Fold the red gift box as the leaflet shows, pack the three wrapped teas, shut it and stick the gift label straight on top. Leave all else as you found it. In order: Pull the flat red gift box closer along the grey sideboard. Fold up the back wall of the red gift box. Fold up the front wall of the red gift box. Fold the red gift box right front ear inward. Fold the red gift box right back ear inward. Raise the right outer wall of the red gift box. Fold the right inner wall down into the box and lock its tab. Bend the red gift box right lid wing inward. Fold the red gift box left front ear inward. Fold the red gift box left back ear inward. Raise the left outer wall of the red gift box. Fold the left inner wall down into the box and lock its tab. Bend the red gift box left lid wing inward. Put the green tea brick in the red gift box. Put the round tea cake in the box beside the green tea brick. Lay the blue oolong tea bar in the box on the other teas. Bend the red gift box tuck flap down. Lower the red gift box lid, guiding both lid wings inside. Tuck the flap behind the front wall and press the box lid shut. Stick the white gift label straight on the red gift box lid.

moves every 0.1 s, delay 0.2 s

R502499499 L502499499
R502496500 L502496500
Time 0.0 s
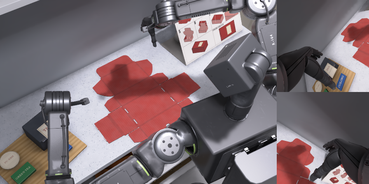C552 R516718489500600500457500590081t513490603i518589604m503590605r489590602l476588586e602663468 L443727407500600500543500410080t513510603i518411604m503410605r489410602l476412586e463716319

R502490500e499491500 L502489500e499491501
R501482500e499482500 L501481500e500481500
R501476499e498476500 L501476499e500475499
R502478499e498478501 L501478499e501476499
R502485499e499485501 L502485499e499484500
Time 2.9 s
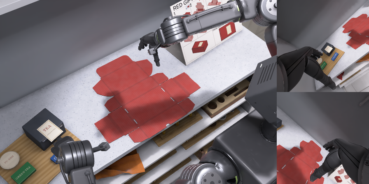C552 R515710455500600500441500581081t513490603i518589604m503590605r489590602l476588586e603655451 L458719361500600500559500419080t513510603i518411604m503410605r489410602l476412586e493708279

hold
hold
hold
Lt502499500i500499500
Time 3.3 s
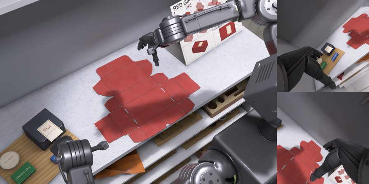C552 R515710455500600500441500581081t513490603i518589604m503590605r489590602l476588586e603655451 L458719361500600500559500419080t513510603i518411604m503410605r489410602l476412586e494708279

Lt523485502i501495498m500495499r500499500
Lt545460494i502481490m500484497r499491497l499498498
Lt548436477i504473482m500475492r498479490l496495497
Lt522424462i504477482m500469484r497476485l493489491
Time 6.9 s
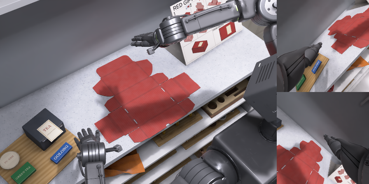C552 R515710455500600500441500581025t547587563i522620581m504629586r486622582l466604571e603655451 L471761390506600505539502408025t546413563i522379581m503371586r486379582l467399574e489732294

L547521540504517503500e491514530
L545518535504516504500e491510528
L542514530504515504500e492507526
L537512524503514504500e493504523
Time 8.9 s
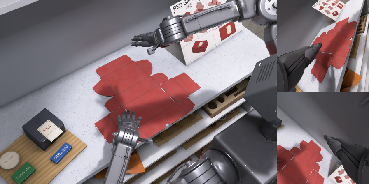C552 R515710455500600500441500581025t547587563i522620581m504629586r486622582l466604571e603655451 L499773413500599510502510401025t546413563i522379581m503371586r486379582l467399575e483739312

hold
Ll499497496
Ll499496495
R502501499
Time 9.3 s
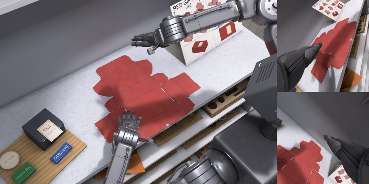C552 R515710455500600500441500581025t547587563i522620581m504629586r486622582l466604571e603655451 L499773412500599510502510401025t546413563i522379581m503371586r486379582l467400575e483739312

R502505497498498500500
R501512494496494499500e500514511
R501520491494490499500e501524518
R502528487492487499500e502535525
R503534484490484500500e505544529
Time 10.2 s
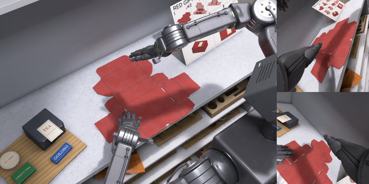C552 R515725448502599485424511563025t547587563i522620581m504629586r486622582l466604571e605673463 L499773412500599510502510401025t546413563i522379581m503371586r486379582l467398574e483739312

R520541494488482510500e532586522
R525541501490485512500e540589514
R531541507493488513500e547589505
R537541514497492513500e554584496
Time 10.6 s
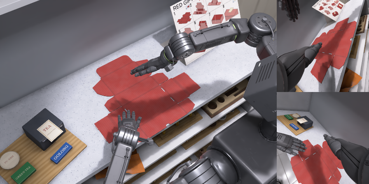C552 R520738445497596472411510544025t547587563i522621581m504629586r486622582l466604571e615700471 L499773412500599510502510401025t546413563i522379581m503371586r486379582l467398574e483739312

R543542519501495512500e560576488 Ll500501500
R549543523505498510500e563567480
R554543525508499507500e565558474
R557542525511500504500e564545471 Ll499497496
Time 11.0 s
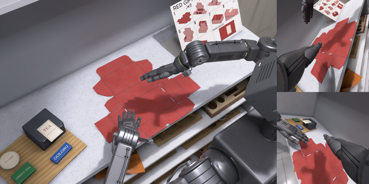C552 R532751450486594470407498537025t547587563i522621581m504629586r486622582l466604571e633725469 L499773412500599510502510401025t546413563i522379581m503371586r486379582l467400576e483739312

R559539523513501501500e561534469
R558535520514501498500e556523470
R555530517515500496500e550514472
R550525514515499495500e544507475 Ll500498497
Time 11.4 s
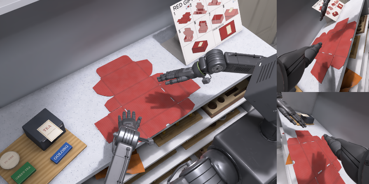C552 R550764459482597483407489536025t547587563i522621581m504629586r486622582l466604571e654738459 L499773412500599510502510401025t546413563i522379581m503371586r486379582l467399574e483739312

R544520511514498495500e536503478
R536515508511498495500e529500483
R528511505509499495500e521499487
R519507503506499496500e513498492
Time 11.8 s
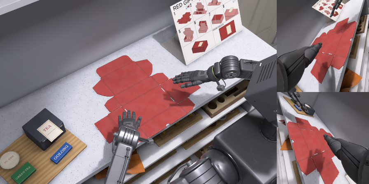C552 R566771464487599498406488533025t547587563i522621581m504629586r486622582l466604571e667740452 L499773412500599510502510401025t546413563i522379581m503371586r486379582l467399574e483739312

hold
hold
hold
hold
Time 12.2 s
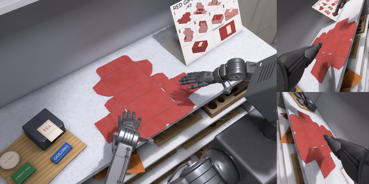C552 R570773465490599503406490532025t547587563i522621581m504629586r486622582l466604571e671739450 L499773413500599510502510401025t546413563i522379581m503371586r486379582l467399574e483739312

hold
hold
R501499498
hold
hold
R501499499
Ll500501500
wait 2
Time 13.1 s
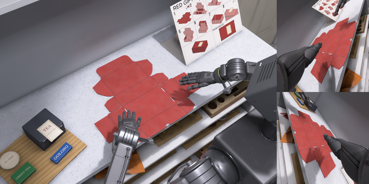C552 R570773465490599503406490532025t547587563i522621581m504629586r486622582l466604571e671739450 L499773413500599510502510401025t546413563i522379581m503371586r486379582l467398574e483739312

R498517510 L492517507l499497496
R495534521 L483534515
R492549530 L476549521
R491553532 L475553522
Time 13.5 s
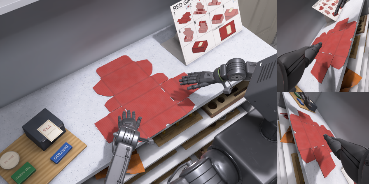C552 R570775466490599503406490532025t547587563i522621581m504629586r486622582l466604571e670741449 L498775413500599510502510401025t546413563i522379581m503371586r486379582l467400575e484741313

R493550526 L479549518
R496543517501500501500 L486543512
R499536508 L492536505
R500530503 L497530501
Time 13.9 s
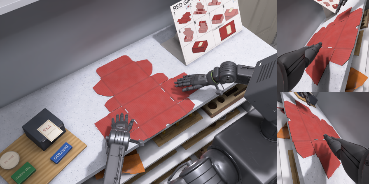C552 R567792476490600503406490532025t547587563i522621581m504629586r486622582l466604571e665746448 L490792420500599510502510401025t546413563i522379581m503371586r486379582l467399574e487747319

R501520500 L499520500
R500510500
Rm499497503r500498502
hold
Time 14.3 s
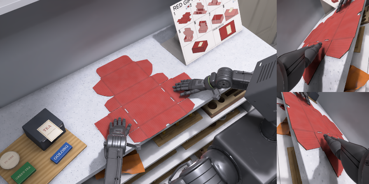C552 R567800477489599504406488532026t547587563i522621581m504631584r486622582l466604571e664749446 L489800421500599511502511401026t546413563i522379581m503369584r486378582l467399574e489750320

Rm500497503r500498502 Lm501503503
Rm500498502r499500500 Lr499500501
R503504497m500497503r499500499 L503504496m501504504
R506506493 L507506491
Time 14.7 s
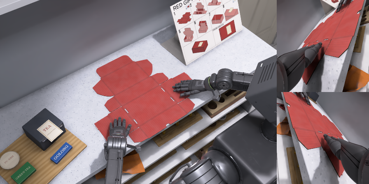C552 R567801477488599504406487531026t547587563i522621581m504631583r485622582l466604571e664749446 L489801421500599512502512401026t546413563i522379581m503369583r486378581l467398574e489750320

R511507485499499498500 L513508482498499500500m501503504r500501500l500501500
R517506477i501498502m500497504 L520507473i501501501m502503504r500502502
R522505469r501497504 L525505465498499500500m502504506r501502503
R525504466499498498500m502495507r501496505 L528504462497499499500i501503503m502506507l500497496
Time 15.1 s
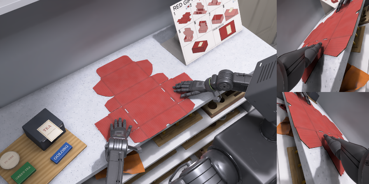C552 R568802476488599504406487531028t547587563i521623578m502633580r484624578l466604571e667749445 L491802419499599513503513401028t546413563i522377578m502367580r484376579l467399575e490750315

R526504465m502493508 L528504461497499499500i501504504m502507508r502503503
R525504466499498497500i502496505m502493509 L528504462497499499500m502510511l500496495
R521504471499498497500i502496505m502492509r502495506 L524504468i501505505r502503503
R515503481i502495505m502492510 L516504478i501506506m502511512r502504505l499498497
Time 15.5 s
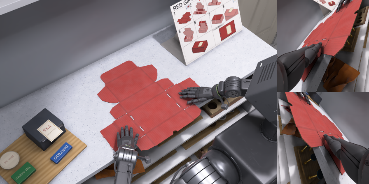C552 R576802466487599505406486530028t547587563i522623578m502633580r484624578l466604571e675746440 L499802408499599513505513401028t546413563i522377578m503367580r484376579l467399574e493748305

Ri502495506m503491511r502495506 Li501506507m502511513r502504504l500501500
R504504495i502495506m503491511r502496505 Li501506507m503511512
Rm503489512 Li501506507m502511512r502504504l499498497
Ri501494506r502496505 Li501504505r501503503l499497496
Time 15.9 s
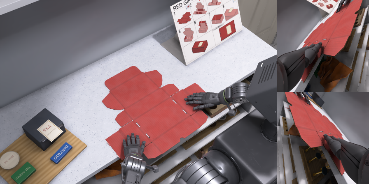C552 R580802460487599505405486529027t547587563i523622579m503632581r485623580l466604571e679744438 L504802402499599514506514401027t546413563i523379580m503368582r485377580l467399575e495746300

R502503498i501494507m503487514r502495506 L501502498i501504505m502512512r501502503
R501495499r502495506 L498486501m503512513
R500486500i501494506m503486514r502495506 L493470507496502501500i501505506m503513513r501503504
R495480499500497497500 L480469515497508504500m502512512r500503504
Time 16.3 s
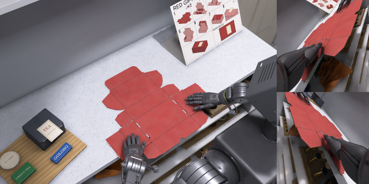C552 R580801460486599505405485529027t547587563i523621581m503631583r485622581l466604571e679744439 L504801402499599514506514401026t546413563i523379581m503369583r485378580l467399574e494746300

R489480496502495499500i500496503r500499501 L467477523500513506500i499498498m500505505r499500500
R481487490506492502500i499503497m500491507r499502497 L456489527501518508500i499497496m498494495r499498498
R475496484509490504500i499504496m499504497r499503496 L451495530502519509500i499497496
R471503480510488506500i499505495m498510491 L450497531503520510500m498494494
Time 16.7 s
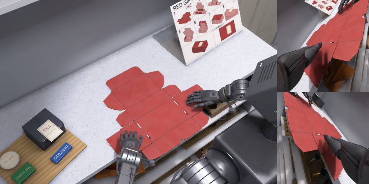C552 R578796460488599505404487526017t547587563i524615587m506618596r487618586l466604571e678743441 L497793407496599512496512401019t546413563i523382584m506381595r485380584l467399574e487741307

R469506479511487507500m498511490r499502498 L450498532503520510500i500499499m499496495
R468506480511487507500 L451498533504520510500m500497496
R469506480511488507500m499503497 L451498534504520509500
R470507482510488507500 L451498535503520510500
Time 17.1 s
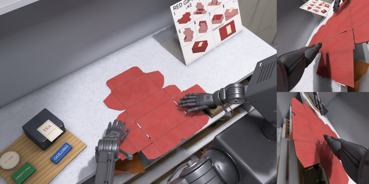C552 R568797454480597514403479511024t547587563i522620581m504627588r485622582l466604571e672750439 L480793417489598516473512405024t546413563i523380581m504373588r485378582l467399574e482738317

R473509483509489506500m500500499 L452498535503520510500
R482513489507493504500m500501498 L454498536503519510500
R491515493504496502500m500500499 L459501535503517509500l500501500
R497517497 L469507531502513507500
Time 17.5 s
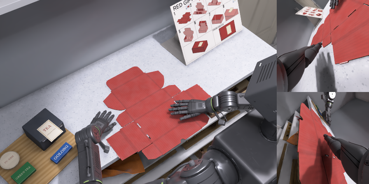C552 R558799449471593522404471496025t547587563i522620581m503628586r485622582l466604571e666756437 L464793429484596522451512414025t546413563i523380581m504372586r485378582l467398574e481740333

R500517499501499501500 L481514524
R499513501507500506500 L491513515l499497496
R498510503515500511500i500499501
R497508505521501514500i501499502
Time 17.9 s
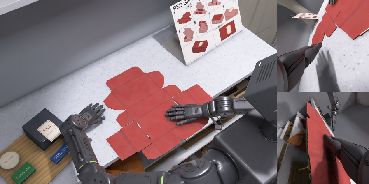C552 R556804448469592523405469493024t546588561i522622580m503629585r485622582l466604571e665758435 L454795439481594527439510422025t546413563i523380581m504371586r485378582l467401576e483741349

R497506506523501514500m501499502
R498505505518501509500i501498503
R499504503511501504500i501497504 Ll500498497
Rt502498503i501496504
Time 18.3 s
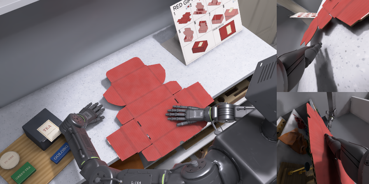C552 R555805449454579540411456486025t546589560i522623579m503630584r485622582l466604571e667764423 L453796440480594527439509422025t546413563i523380581m504371586r485378582l467399574e483742350

R500504502t502497504i502496504
Rt503497504m501499501
Ri502496504
Rt503496504
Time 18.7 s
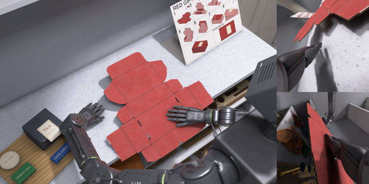C552 R554805450451575545413453483024t545589560i522622579m503630585r485622582l466604571e667764421 L453796440480594527439509422025t546413563i523380581m504371586r485378582l467399574e483742350

Rm501498502 L500500500
Rt503496504i502497504 L499501500
Rt502496505i503496505m501498503
Rt504495505
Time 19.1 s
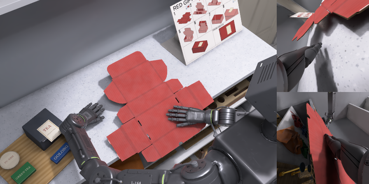C552 R554805450451575545413453483025t546588561i522622579m503630585r485622582l466604571e666764421 L453796440480594527439509422025t546413563i523380581m504371586r485378582l467399574e483742350

Rt504495505i502495506m501497503
Rt505495505i502494506m501496504
Rt506495505i502494506
Ri502494506m501498502
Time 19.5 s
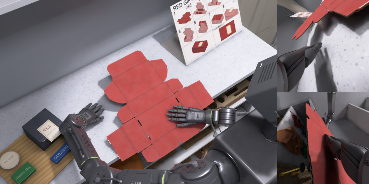C552 R554804450451575545413453483026t546587562i522622580m503629585r485622582l466604571e666764421 L453797440480594527439509422025t546413563i523380581m504371586r485378582l467398574e484742351

Rt504496505m501498502 L507500505l500501500
Rt502496504i502494506 L519501515500501499500
Rt502496505i502494507 L530503524
L536504530l499497496
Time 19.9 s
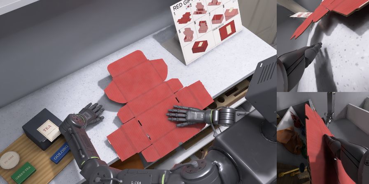C552 R554804450450575544414453483025t547587563i522621580m504629585r485622582l466604571e667764421 L454797440480594527439509422025t546413563i523380581m504371586r485378582l467399575e484742351

R502506501497501494500 L538504531
R502507500490501488500 L539504532500501499500
R504507498482501484500t504496504 L533503526
R505507496478501481500 L521502517
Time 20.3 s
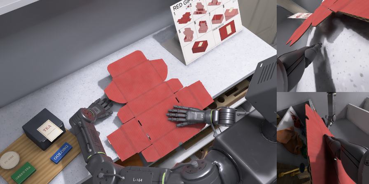C552 R554804449451576543413453484025t546587563i522621581m504629585r485622582l466604571e667764423 L465798450481595527438510422025t546413563i523380581m504371586r485378582l467399575e487744357

R505507494475502480500 L514499510499502497500
R505506492474503480500i503493507 L517495510498505491500
R505506492478503482500i503492509m502496505 L523490511497509486500
R504507495486502487500t504496502i503492509m502496505 L528486512496513483500
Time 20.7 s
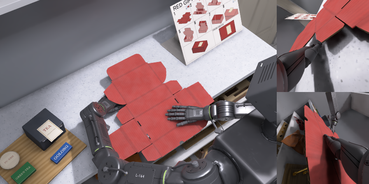C552 R556805447464591522407464495027t547587564i522623579m503631583r485622581l466604571e665757436 L472799455484595527437511423025t546413563i523380581m504371586r485378582l467399574e489744361

Ri503491510m502495506 L531482508496514484500
Rt502498500i503490511r501497504 L534479502494513485500
R501508498499500493500i503489511m502493508 L535477494493511488500t500499500
Rt500503497i503488512m502492509 L536476487491508492500e492497491
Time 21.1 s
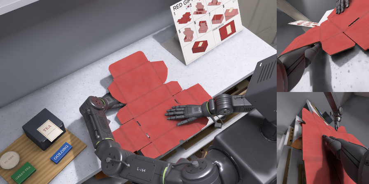C552 R557804446472596508404472501032t549583566i522623578m503633580r485625577l466604571e664756439 L481795459504597524430520431025t546413563i522380582m504371586r485378582l467399574e492742369

Rt496505497m502492510r501494507 L534479479490504497500
Rt496504497m502492510r500493508 L531483472488499502500t502500498
R502508498i502488512m502492510r500494507 L528489467486495504500
Ri502487512m502490511r500495506 L525494464485491503500t506501498l500501500
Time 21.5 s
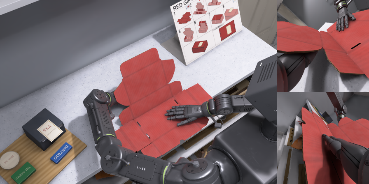C552 R557805446472596508404472502029t549586563i523623579m504632581r485623580l466604571e664756439 L493788455513598513426519435024t543412564i523380582m504371586r485378582l467398574e489742364

Ri502487513m502489512r500495505 L524499463484488501500t505501499
L523500464485487499500t505501499
Rm502489512 L523500465486487496500t506502499l500497496
Ri502487512 L524500467487488494500t507502499
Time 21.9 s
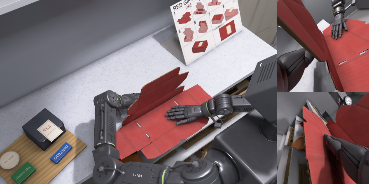C552 R556804445472596508404472502026t546587562i523622580m504631584r485622582l466604571e664756439 L501786443510600498433505426023t543411562i523380582m504371586r485378582l467401576e484742354

Rm501488512 L524499469488489492500
Rr501496505 L525499470489489491500t507503500
Ri503487512 L522501473491490493500t506503501e496500481
Rr501496504 L519506478493493495500l499498497
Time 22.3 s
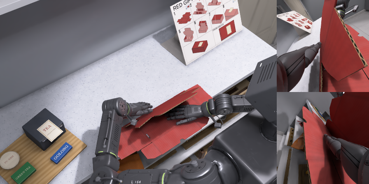C552 R556804445472596508404472502026t546587562i522621581m504630584r485621582l466604571e664756439 L509786432517597485445497417023t546412561i523380582m504371586r485378582l467399575e483742346

Ri503487512r501497503 L514511483495496499500
L510517488496499501500t504502501
Rm502488511 L507517492498501503500t504503502
L505514494t503502502i503503504m500501502
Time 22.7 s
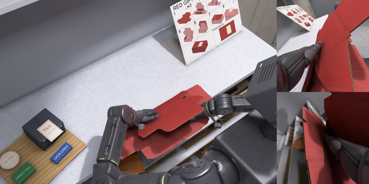C552 R556804445472596508404472502025t546587562i522621581m503630585r485621583l466604571e664756439 L515787425524595480452494412026t549413561i520377579m504371585r485378582l467399574e482743341

Rm502489510 Lt501502502i503505507m500502502
Ri503486512m502488511 Lt500502503m500503504
Rr501498502 Lt501503503i504506508m501505507
Li504507510m501504505
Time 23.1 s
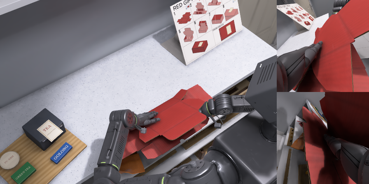C552 R556804445472596508404472502025t546587562i522621581m503629585r485621583l466604571e664756439 L515789424524595482453495412030t550413561i520374574m503367580r485378582l467399574e483743340

Rm502488512 Lt500502504i505508510m501506508
Rm502487512 Lt498501504i505509511m501507508
Lt499501503i505510511m501507508
Rm502487512 Lt498501503i506510511
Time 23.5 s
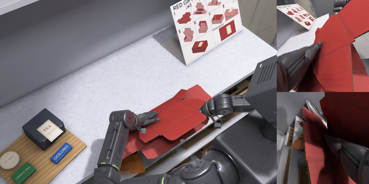C552 R556804445472596508404472502025t546587562i522620581m503629585r485621583l466604571e664756439 L515789424524595482453495412030t550414562i521375575m503368582r485378582l467399574e483744339

Ri503486513 Lt497501503i506510511m501507508
Rr500499501 Lt497500502i506510511
Lt496499502i506511511m501508508l500501500
Rm502487513 Lt496499501i506512512
Lt495499501i506512512m501509509
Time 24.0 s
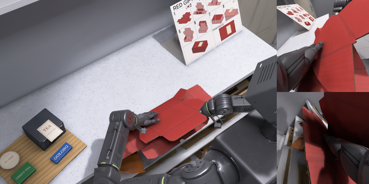C552 R556804445472596508404472502025t546587562i522621581m504629585r485621582l466604571e664756439 L515789424524595482453495412029t550415564i521376577m503369583r485378582l467398574e483744340

Lt498499501i506512512m501507508l499497496
Lt497499501m501508508
Rm502487512 Li506513513
Lt498500501m501508509
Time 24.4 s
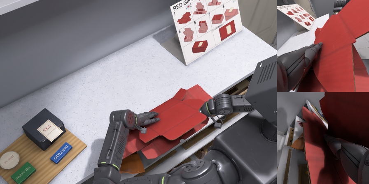C552 R556804445472596508404472502025t546587562i523621581m504630585r485621582l466604571e664756439 L515789425524595482453495412027t547413563i522377578m504370583r485378582l467400575e483744340

Lt498500501m501507508
Rm502486513r501499501 Lt499500500i506514514l500498497
Ri503486512 Lt499500500m501509510
Li507515515m501510510
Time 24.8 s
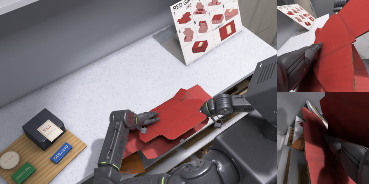C552 R556804445472596508404472502025t546587562i523621581m504630585r485621582l466604571e664756439 L515789425524595482453495412027t546413563i522377578m504370584r485378582l467399574e483744340

Rm502485513 Lt499500500i506516516m501510510
Rr500499502 Lt498499500i506518516m501510510
Lt498499500i506518516m501510510
Rr500499501 L502508496495504503500t498499500i506518516
